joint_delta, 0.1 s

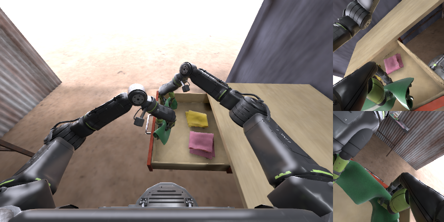R joints 74 14 -68 59 96 -73 -52, 564 4 838, 0 0 -100, 0 100 0, 5, tips 27 26 124, 21 48 125, 4 43 124, -12 47 121, -28 87 110. L joints 56 28 -58 109 79 -77 -22, 390 -1 839, 0 -1 -100, 1 100 -1, 8, tips 5 -24 123, 21 -44 124, 8 -49 127, -12 -48 123, -28 -88 110. Torso joints 329. Base. Head 0 49. Camera 102 0 1295, 66 0 -75, 0 -100 0

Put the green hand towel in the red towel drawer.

R510500500502505492506495t493533488i497481490m501494496r500501500l500501500 L510498506504506490510492t513466489i498516492m496511494r501506497l500499500 T481 B500500500
